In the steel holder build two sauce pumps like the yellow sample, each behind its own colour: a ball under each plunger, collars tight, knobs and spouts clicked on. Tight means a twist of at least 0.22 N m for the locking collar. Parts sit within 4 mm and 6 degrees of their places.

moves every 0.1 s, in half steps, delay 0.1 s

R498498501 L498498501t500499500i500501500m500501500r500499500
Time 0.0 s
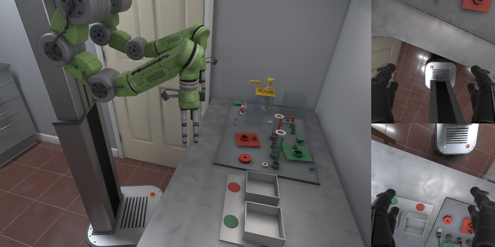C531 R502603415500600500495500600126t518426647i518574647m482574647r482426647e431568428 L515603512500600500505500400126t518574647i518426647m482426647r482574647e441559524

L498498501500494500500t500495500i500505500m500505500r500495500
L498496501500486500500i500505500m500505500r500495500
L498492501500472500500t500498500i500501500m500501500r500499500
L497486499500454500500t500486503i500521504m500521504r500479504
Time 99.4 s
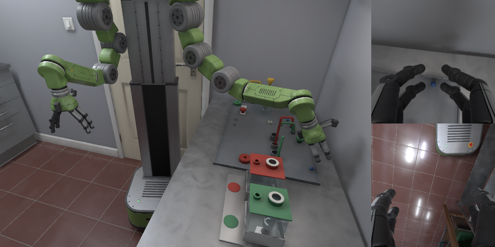C531 R382620442500600500600500496126t518426647i518574647m482574647r482426647e400585512 L633641422551586490480500402028t519522647i518478647m482479647r482522647e541582477

hold
hold
L499510503
L498526501
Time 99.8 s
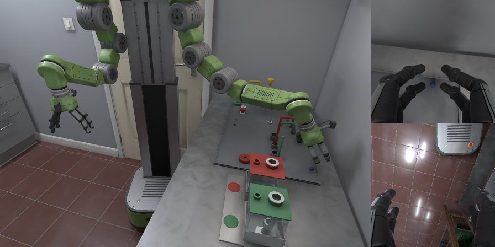C531 R381620442500600500600500496126t518426647i518574647m482574647r482426647e400585512 L633642422552585489480500402028t519522647i518478647m482479647r482522647e541583478

L496544502
L496554502
L496552502
L498536501
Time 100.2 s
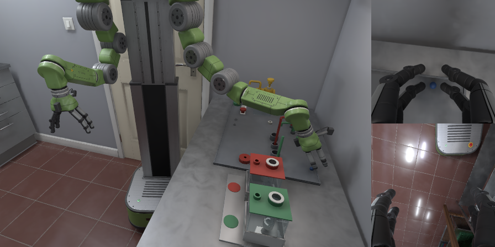C531 R381620442500600500600500496126t518426647i518574647m482574647r482426647e400585512 L632651422552585489480500402028t519522647i518478647m482479647r482522647e542584477

L496516502
L497504503
L497502503
Lm500499500
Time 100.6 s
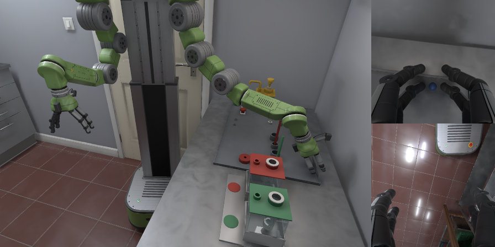C531 R381620442500600500600500496126t518426647i518574647m482574647r482426647e400585512 L633655421552585489479500402028t519522647i518478647m482479647r482522647e542584476

Lt500496500i500504500m500503500r500497500
Lt500494500i500506500m500505500r500495500
Lt500494500i500506500r500495500
Lt500494500i500506500m500506500r500494500
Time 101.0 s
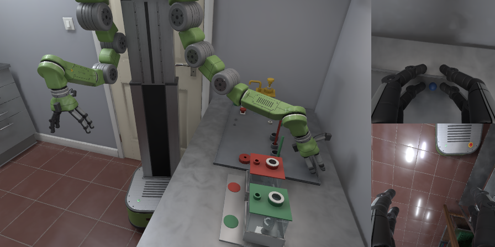C531 R381620442500600500600500496126t518426647i518574647m482574647r482426647e400585512 L633655422552585489479500402019t519517647i518482647m482479647r482519647e542584476

Lt500494500i500506500m500506500r500494500
Lt500494500i500506500m500507500r500494500
Lt500494499i500506499m500507499r500494499
Lt500494500i500506500m500508499r500494500
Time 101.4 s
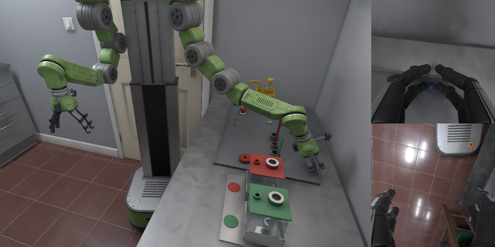C531 R381620442500600500600500496126t518426647i518574647m482574647r482426647e400585512 L633655422552585489480500402007t519511647i518488647m482481648r482513647e542583476

Lt500495500i500506500m500509499r500495500
Lt500499499i500503498m500507497r500497498
Lt500496497i500507496m500512495r500492496
Lt500498498i500504497m500509496r500495497
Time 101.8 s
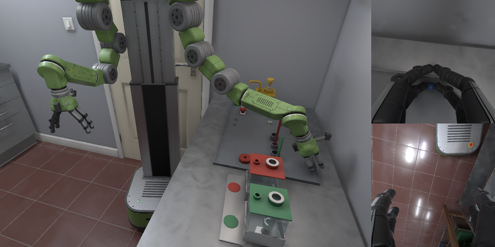C531 R381620442500600500600500496126t518426647i518574647m482574647r482426647e400585512 L633655422552585489479500402000t519506647i518493647m482482648r482510647e542583476

L496500502
L496492502
L498482501m500508498
L506470504502500495500r500495498
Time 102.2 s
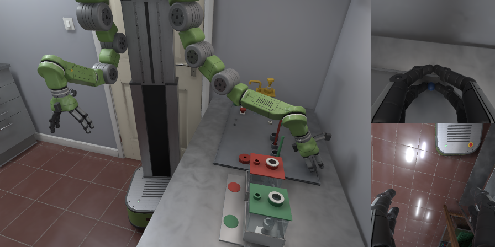C531 R382620442500600500600500496126t518426647i518574647m482574647r482426647e400585512 L632655422551585489479500402000t519506646i518493646m482483647r482511647e542584476

L510462509506502493500
L517444508509504490500
L519420503511504484500
L509404481512504484500
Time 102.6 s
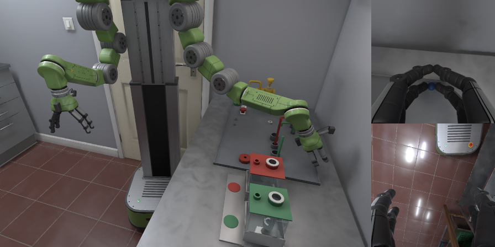C531 R381620442500600500600500496126t518426647i518574647m482574647r482426647e400585512 L635645422556582492478506403000t519506646i518493646m482483647r482511647e541583477

L492402458511506486500
L473412435506506489500
L457430423503506492500
L445446415501506497500
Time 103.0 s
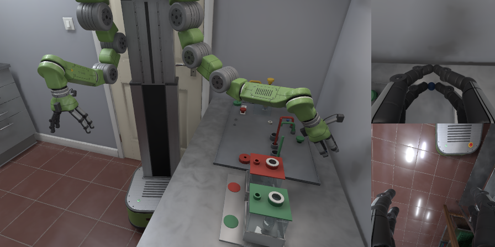C531 R381620442500600500600500496126t518426647i518574647m482574647r482426647e400585512 L633627413564577494475513404000t519506646i518493646m482483647r482511647e539580473

L438454411498508501500
L432464412497508503500
L427472414495508504500
L421478417495508504500
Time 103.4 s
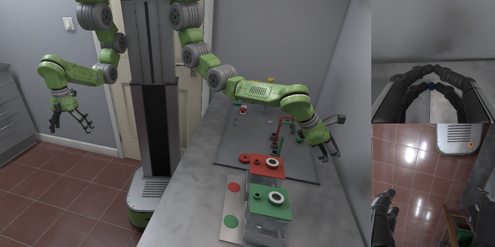C531 R381620442500600500600500496126t518426647i518574647m482574647r482426647e400585512 L622619397563577491470513405000t519506646i518493646m482483647r482511647e535575464

L418480420494508507500
L415482422495508509500
L412484425495508509500
L409488429497508508500
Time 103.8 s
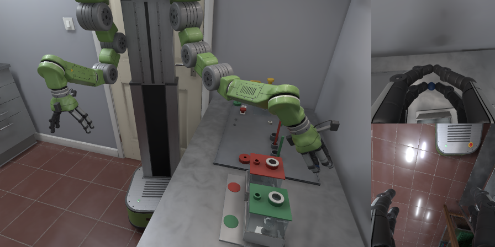C531 R381620442500600500600500496126t518426647i518574647m482574647r482426647e400585512 L603615378558580484464508407000t519506646i518493646m482483647r482511647e530571456

L406488432495508509500
L403490436495508509500
L402492443497508508500
L407490449497508508500
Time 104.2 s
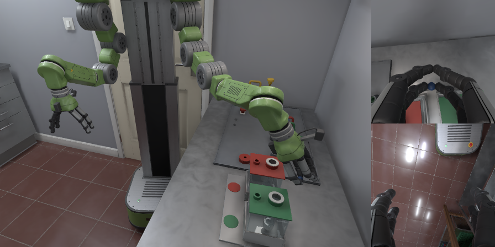C531 R381620442500600500600500496126t518426647i518574647m482574647r482426647e400585512 L583614363553582479459504409000t519506646i518493646m482483647r482511647e524567450

L417492456497506508500
L436494469499506507500
L458496484500504504500
L482496493
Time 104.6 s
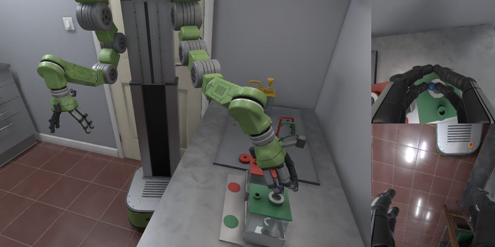C531 R381620442500600500600500496126t518426647i518574647m482574647r482426647e400585512 L567613355548584476455501411000t519506646i518493646m482483647r482511647e518564445

hold
L499498503
hold
L499498503
L500506500
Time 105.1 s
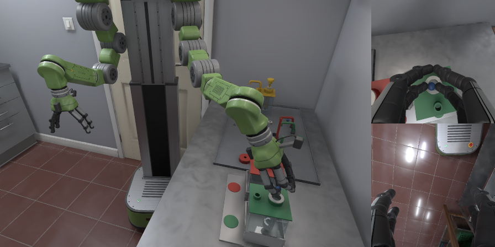C531 R381620442500600500600500496126t518426647i518574647m482574647r482426647e400585512 L566612355548585476454500411000t519506646i518493646m482483647r482511647e517564445

L499512498
L499516498499500503500
L497516499
L498510501
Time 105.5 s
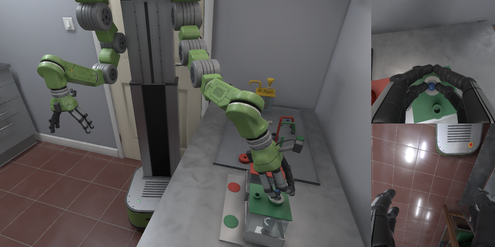C531 R381620442500600500600500496126t518426647i518574647m482574647r482426647e400585512 L566615354547585476455500411000t519506646i518493646m482483647r482511647e517564444

hold
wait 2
Lt500500499i500502499m500506498r500496498
Lt500505500i500495500m500502499r500501499
Lt500512501i500489501m500498500r500507500
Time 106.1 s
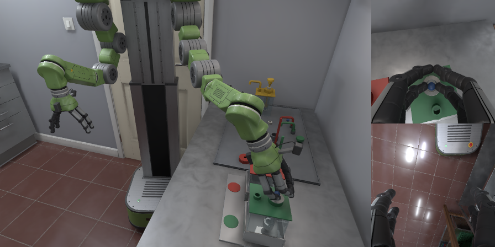C531 R381620442500600500600500496126t518426647i518574647m482574647r482426647e400585512 L565616354547585476454500411000t519507646i518493646m482483647r482512647e517564444

Lt500512501i500487501m500496500r500508500
Lr500508500
Lr500504500
hold
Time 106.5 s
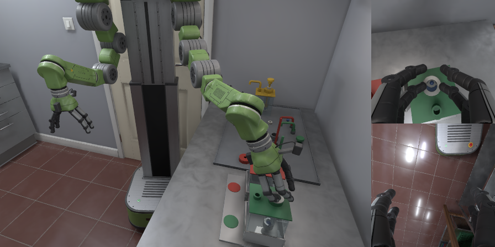C531 R381620442500600500600500496126t518426647i518574647m482574647r482426647e400585512 L565616354547585476454500411022t519519647i518481647m482481647r482519646e517564444

Lt500501500
L499496503
L499492503
L499486503
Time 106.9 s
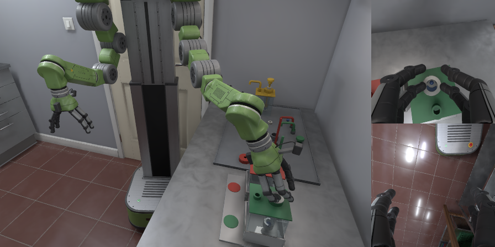C531 R381620442500600500600500496126t518426647i518574647m482574647r482426647e400585512 L565616354547585476454500411025t519520647i518480647m482480647r482521646e517564444

L499486503
L499488503
hold
hold
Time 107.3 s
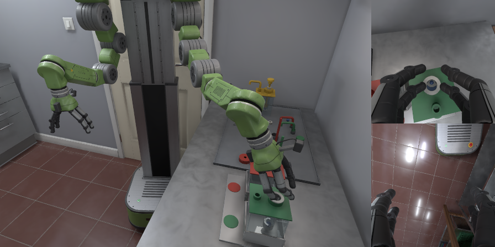C531 R381620442500600500600500496126t518426647i518574647m482574647r482426647e400585512 L565614354547585476454500411025t519521647i518480647m482480647r482521646e517563444

hold
L507498515500496500500t500501500i500498500m500498500r500501500
L518496529500492500500
L535496554500486500500t500501500r500501500
L551496576499480498500
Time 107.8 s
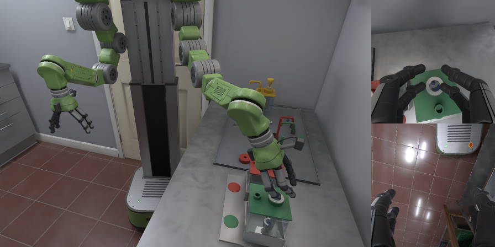C531 R381620442500600500600500496126t518426647i518574647m482574647r482426647e400585512 L566614355547585477456500410026t519521647i518479647m482479647r482521646e517565445

L566496598500474500500
L572496608500472500500
L577494613500470500500
L577496614502468499500
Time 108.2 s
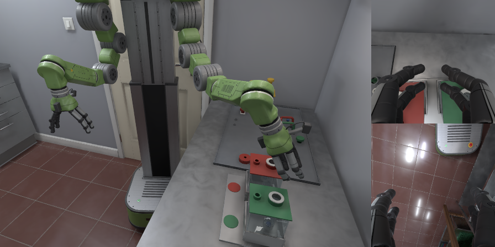C531 R381620442500600500600500496126t518426647i518574647m482574647r482426647e400585512 L580613374550585484472499404028t519522647i518478647m482478647r482522647e521572455

L575496613502468499500
L576498615502468499500
L574498616502468499500
L570500618502468499500
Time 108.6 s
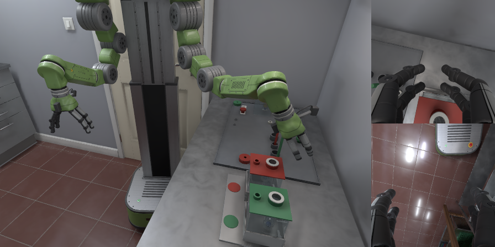C531 R381620442500600500600500496126t518426647i518574647m482574647r482426647e400585512 L596613397553585496493499400028t519522647i518478647m482478647r482522647e526576465

L566502619502468499500
L564506623502466499500
L562508624502466499500
L557512623502468499500
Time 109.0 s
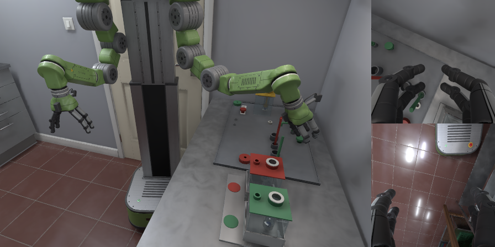C531 R381620442500600500600500496126t518426647i518574647m482574647r482426647e400585512 L611614421552585508516499401028t519522647i518478647m482478647r482522647e531579474

L553514623502468499500
L550514627500468500500
L546518626500468500500
L544520627502468499500
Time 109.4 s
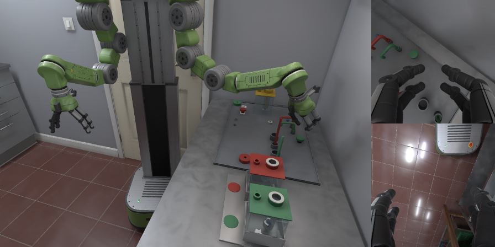C531 R381620442500600500600500496126t518426647i518574647m482574647r482426647e400585512 L623617447549585520538499408028t519522647i518478647m482478647r482522647e535581482

L539524627502470499500
L536526629502470499500
L531528628502468499500
L531528628502468499500
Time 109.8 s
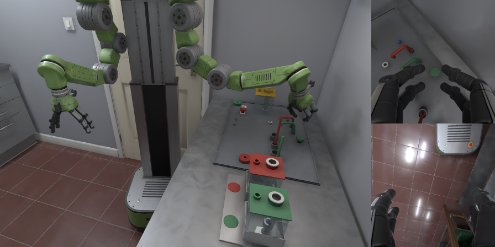C531 R381620442500600500600500496126t518426647i518574647m482574647r482426647e400585512 L631621470544585529555500417028t519522647i518478647m482478647r482522647e539583490

L529528629500470500500
L530528631499470498500
L530528631501470497500
L530530625502470499500
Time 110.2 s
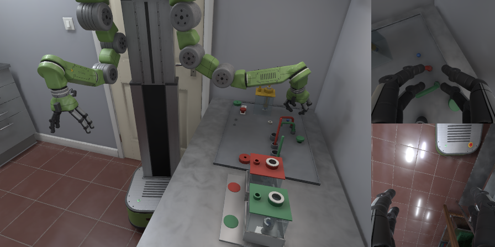C531 R381620442500600500600500496126t518426647i518574647m482574647r482426647e400585512 L638627496536585538572500431028t519522647i518478647m482478647r482522647e544584498

L524538608502470499500
L520546583502474499500
L510546548502480499500
L504536518499488498500
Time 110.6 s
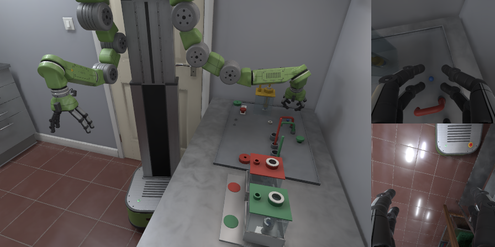C531 R382620443500600500600500496126t518426647i518574647m482574647r482426647e400585512 L645637522526585546587501450028t519522647i518478647m482478647r482522647e552582504

L499520503
hold
hold
hold
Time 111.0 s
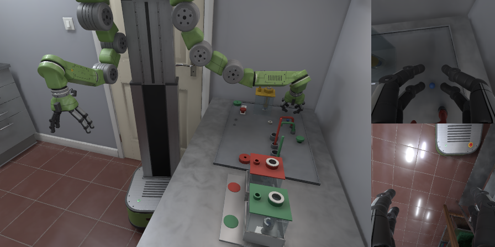C531 R381620442500600500600500496126t518426647i518574647m482574647r482426647e400585512 L646642525524585547589500455028t519522647i518478647m482478647r482522647e554582505

hold
hold
L499498498
hold
hold
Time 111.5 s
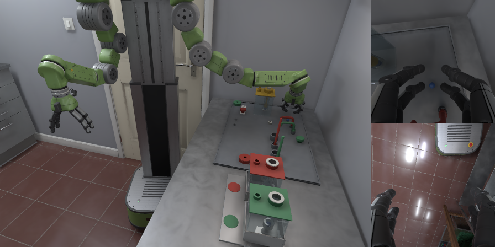C531 R382620442500600500600500496126t518426647i518574647m482574647r482426647e400585512 L646642525524585547589500455028t519522647i518478647m482478647r482522647e554582505

hold
L498510501
L496526502
L496546502
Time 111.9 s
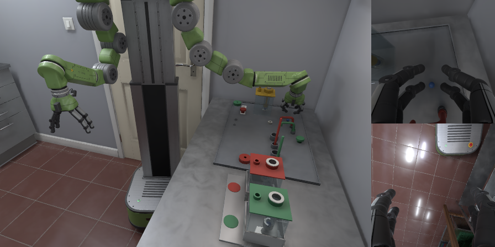C531 R381620442500600500600500496126t518426647i518574647m482574647r482426647e400585512 L646643524524585547589500455028t519522647i518478647m482478647r482522647e554582504

L496556502
L496552502
L498536501500500500500
L498518501
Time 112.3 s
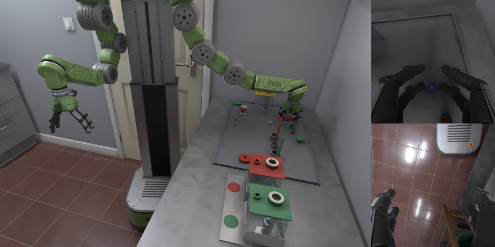C531 R382620442500600500600500496126t518426647i518574647m482574647r482426647e400585512 L645654525524585548589500455028t519522647i518478647m482478647r482522647e556582504

hold
hold
hold
Lt500497500i500503500m500503500r500497500
Lt500495500i500505500m500505500r500495500
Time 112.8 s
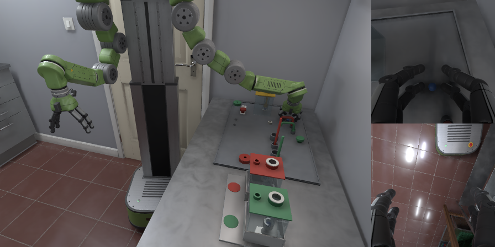C531 R381620442500600500600500496126t518426647i518574647m482574647r482426647e400585512 L645655525524585548589500455028t519522647i518478647m482478647r482522646e556582504

Lt500495500i500505500
Lt500495500i500505500m500506500r500495500
Lt500495500i500505500m500507499r500495500
Lt500495500i500505500m500507499r500495500
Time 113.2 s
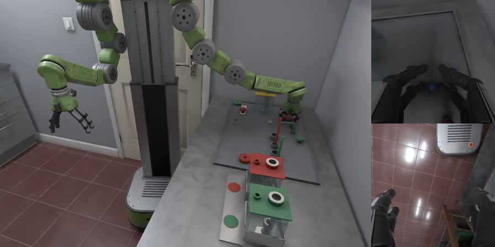C531 R381620443500600500600500496126t518426647i518574647m482574647r482426647e400585512 L645655525524585548589501455015t519515647i518484647m482479647r482516647e557582504

Lt500495500i500505500m500507499r500495500
Lt500495500i500505500m500507499r500495500
Lt500495500i500506500m500507499r500495500
Lt500495500i500506500r500495500
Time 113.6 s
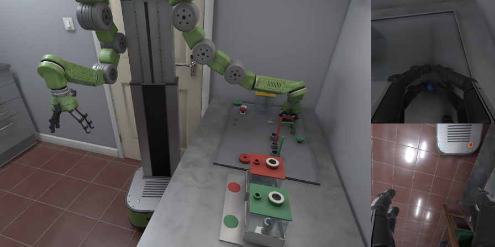C531 R381620443500600500600500496126t518426647i518574647m482574647r482426647e400585512 L645655525524585548589501455003t519509647i518490647m482480648r482511647e557582504

Li500506500m500503499r500500499
Lt500497498i500504497m500508497r500495497
Li500504497m500509497r500494497
hold
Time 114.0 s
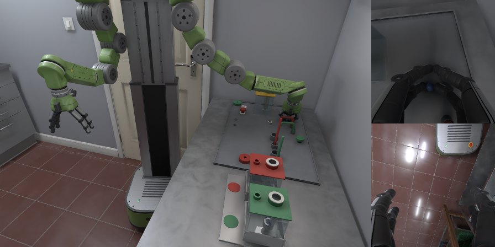C531 R381620443500600500600500496126t518426647i518574647m482574647r482426647e400585512 L645655525524585548589501455000t519506647i518493647m482480647r482509646e557582504

hold
L500492500
L499478498
L498450496499508498500
L493424490500516500500
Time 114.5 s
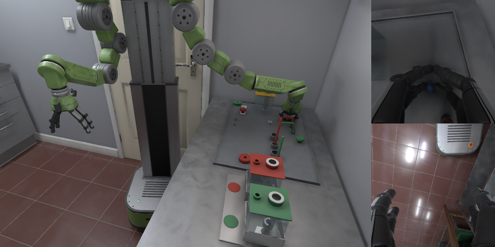C531 R381620442500600500600500496126t518426647i518574647m482574647r482426647e400585512 L645654524524585548589501455000t519506646i518493646m482481647r482509646e556582504

L487402471500524500500
L483396446500530500500
L476410421500532500500
L472432399500532500500
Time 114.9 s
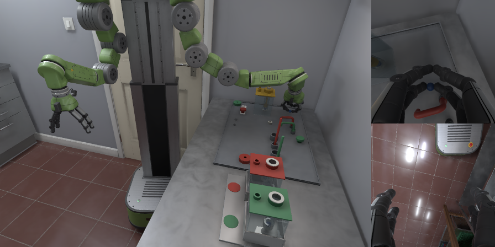C531 R381620443500600500600500496126t518426647i518574647m482574647r482426647e400585512 L644636518531585543581500441000t519506646i518493646m482482647r482509646e548584504

L471450386501530502500
L470458380501528502500
L468462379500526500500
L466462379500528500500
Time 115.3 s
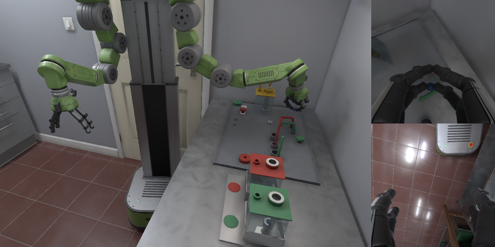C531 R382620442500600500600500496126t518426647i518574647m482574647r482426647e400585512 L638624496540585535566500425000t519506646i518493646m482482647r482509646e541584498

L462464381498528501500
L458466383498528501500
L452472383498528501500
L449474385500530500500
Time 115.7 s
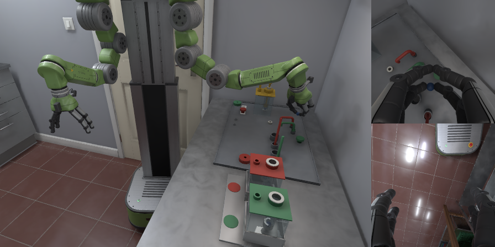C531 R381620442500600500600500496126t518426647i518574647m482574647r482426647e400585512 L631618474545585528552500415000t519506646i518493646m482482647r482509646e536583491

L443478387500530500500
L439480389498528501500
L434486392498528501500
L430488393498528501500
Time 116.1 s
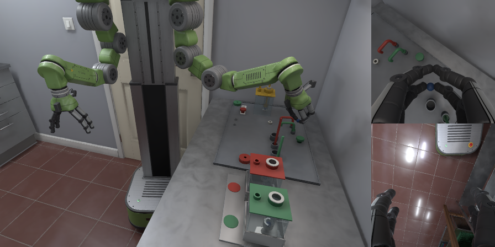C531 R381620442500600500600500496126t518426647i518574647m482574647r482426647e400585512 L619613446551584517531500405000t519506646i518493646m482482647r482509646e531582484

L425492396500530500500
L422494399500530500500
L418500401498528501500
L417502403498528501500
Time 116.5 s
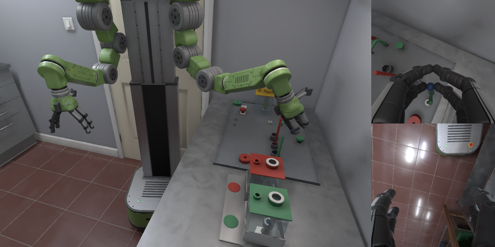C531 R381620442500600500600500496126t518426647i518574647m482574647r482426647e400585512 L603611424553584506511501401000t519506646i518493646m482482647r482509646e525582479

L415502404498528501500
L416502406498528501500
L425502415499524503500t500498499
L437500427500520500500
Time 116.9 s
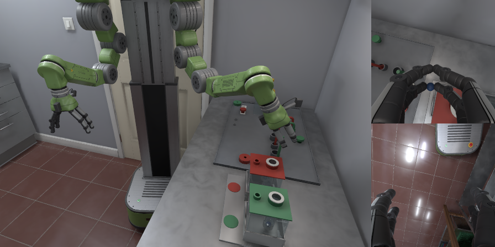C531 R381620442500600500600500496126t518426647i518574647m482574647r482426647e400585512 L586612404553584496491500400000t519506646i518493646m482482647r482509646e519581473

L456500450500516500500
L471500469498510501500
Lm500507498
L497498499498502501500
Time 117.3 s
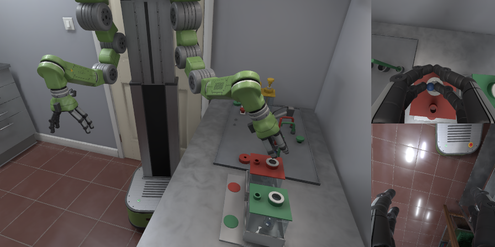C531 R381620442500600500600500496126t518426647i518574647m482574647r482426647e400585512 L575612392552585490480501402000t519506646i518493646m482482647r482509646e516580468

hold
L499498503
hold
hold
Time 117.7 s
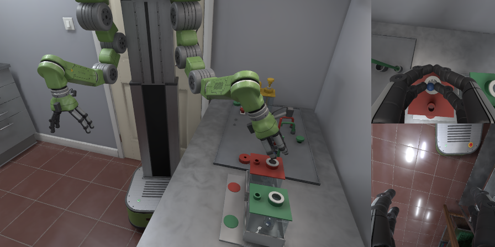C531 R381620442500600500600500496126t518426647i518574647m482574647r482426647e400585512 L575612392552585489479500402000t519506646i518493646m482482647r482509646e516580468

hold
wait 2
L500506500
L499514498
L501518497502500499500
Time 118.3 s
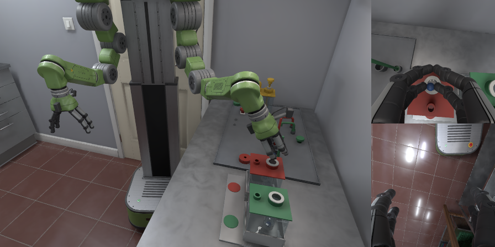C531 R381620442500600500600500496126t518426647i518574647m482574647r482426647e400585512 L575613391552585489479500402000t519506646i518493646m482482647r482509646e516580468

L501516497
hold
hold
L499498503
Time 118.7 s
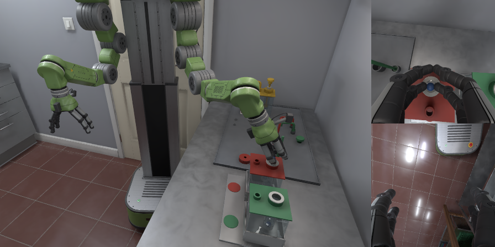C531 R381620442500600500600500496126t518426647i518574647m482574647r482426647e400585512 L575616391552585490479501402000t519506646i518493646m482482647r482509646e516581467

hold
Lr500495498
Lt500502500i500499499m500505498r500499499
Lt500509500i500492500m500501499r500506500
Lt500513501i500487501m500498500r500510500
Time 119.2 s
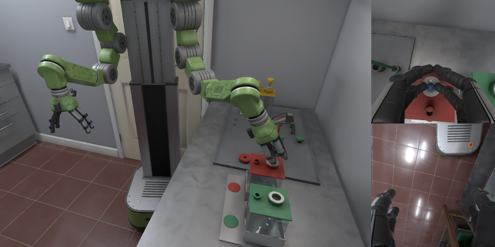C531 R381620442500600500600500496126t518426647i518574647m482574647r482426647e400585512 L575616391552585490479501402000t519507646i518492646m482482647r482511647e516581468

Lt500511501m500497500r500509500
Lt500506500
hold
hold
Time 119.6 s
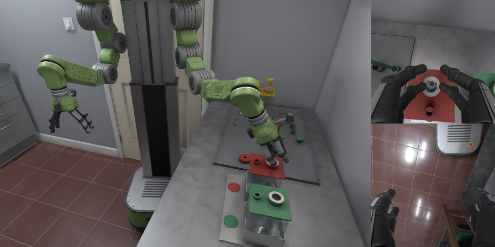C531 R381620442500600500600500496126t518426647i518574647m482574647r482426647e400585512 L575616391552585490479501402024t519520647i518480647m482480647r482520647e516581468

hold
L498492501
L498488501
L499486503
